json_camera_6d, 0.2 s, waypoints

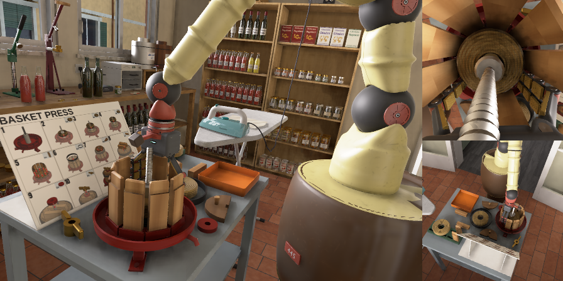R -143 142 735, -11 95 28, -85 -24 47, 121. Base. Camera 460, 11 -95 -29
{"arm": {"position": [-0.143, 0.142, 0.735], "rotation": [-0.517, 0.188, -0.835, -0.849, -0.238, 0.472], "gripper": 0.121}, "base": [0.000, 0.000, 0.000]}

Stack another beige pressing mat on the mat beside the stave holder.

{"arm": {"position": [-0.142, 0.133, 0.732], "rotation": [-0.517, 0.187, -0.835, -0.849, -0.238, 0.472], "gripper": 0.112}, "base": [0.000, 0.000, 0.000]}
